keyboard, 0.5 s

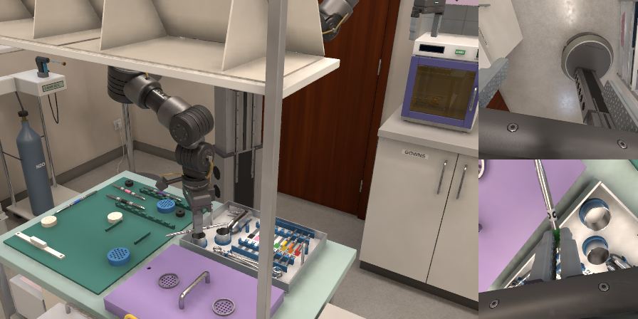R -101 651 950, 0 100 0, -35 0 94, 7. L 631 250 1521, 0 100 0, -83 0 -56, 110. Base. Camera 760, 1 43 90, 100 -1 0

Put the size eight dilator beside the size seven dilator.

R> d114 w31 q20 x7
